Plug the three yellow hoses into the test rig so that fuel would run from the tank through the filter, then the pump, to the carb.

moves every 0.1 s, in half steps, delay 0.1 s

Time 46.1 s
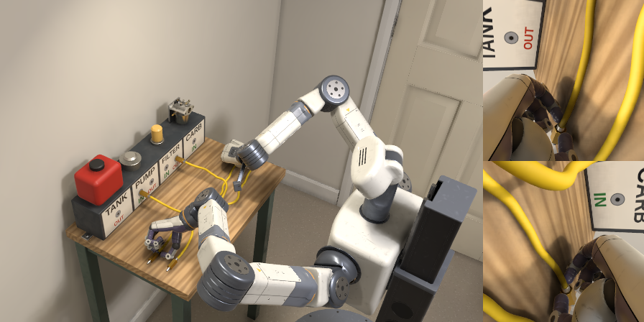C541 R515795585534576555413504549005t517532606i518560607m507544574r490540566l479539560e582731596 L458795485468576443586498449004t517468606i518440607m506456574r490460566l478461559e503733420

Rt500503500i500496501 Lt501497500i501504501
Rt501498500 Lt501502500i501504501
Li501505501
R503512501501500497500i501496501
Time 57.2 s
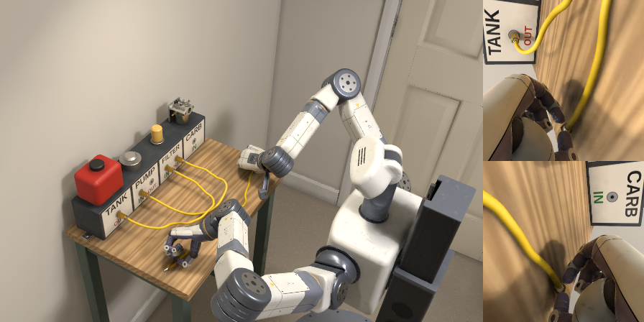C541 R527794578525575561407501537003t518534605i518560606m506543573r490540565l478539558e589725597 L470794478460576448579499439002t518466605i518440606m506457573r490460565l478461559e512732408

Rr500500501l500500501 L500506500m500500501e497518488
Rt499497502i499503502e501496494 Li499496502l500500501
Rt500497502i499503502
Lt500503502i499497502
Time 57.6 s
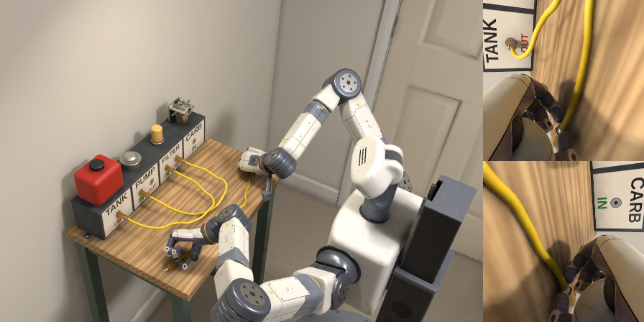C541 R527795577521576562405500532004t517533605i518561606m506543574r490540566l479539560e590725598 L470795478457576451575500434004t517467606i518439607m506457574r490460566l478461560e511736405

Rt500503501i500497502 Lt500497501i500503501
R499506503 L497508499
R499508503t501504500i501496501 Li500504501
Rt501503500i501495500 Lt501497500i501504501
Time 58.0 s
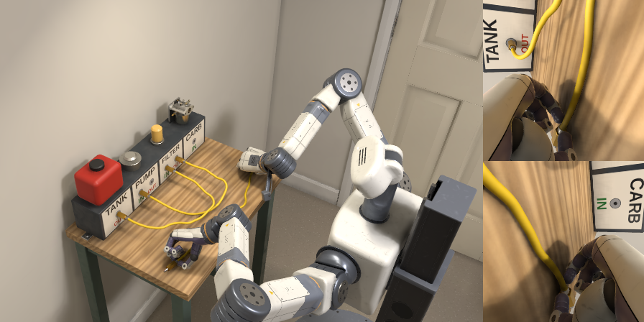C541 R527795577521576562405500532003t517534607i518560608m506543575r490540566l479539560e590725598 L470795478457576451575500434002t517466606i518440607m506457574r490460566l478461560e511736405

Li501504501
Rt500497500i500495500 Lt501502500i501505501
Li500505500
Ri500495500 Li500505500
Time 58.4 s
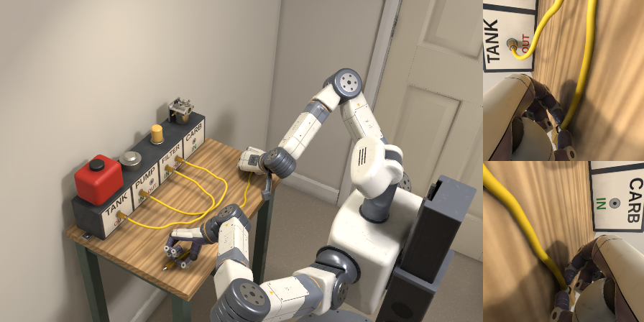C541 R527795577521576562405500532000t517535607i519558608m506543575r490540566l479539560e590725598 L470794478457576451575500434000t517465607i519443608m506457574r490460566l479461560e511736405

Li500505500
Rt501501500i500499500
Rt501508497i501494497m500500498r500500498l500500498
Rt502514494i502489494m500500497r500500497l501500497 Li501505500
